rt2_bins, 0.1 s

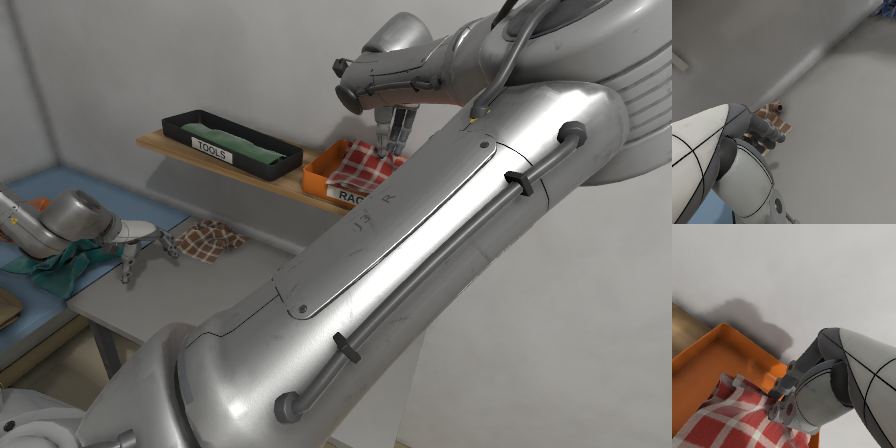R 751 -207 467, 8 0 -100, 100 0 8, 2, tips 16 38 135, 25 55 136, 6 57 136, -11 52 131. L 548 241 104, 4 -1 -100, -98 17 -4, 104, tips 9 10 133, 25 -112 135, 6 -113 135, -11 -113 131. Base. Camera 62 -352 752, 78 25 -57, 38 -91 13

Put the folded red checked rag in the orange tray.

0 134 128 123 128 128 128 255 128 128 128 128 128 128 128 128 128 128 128 128 128 128 128 128 128 128 0 128 128 128 128 128 128 128 128 128 128 128 128 128 128 128
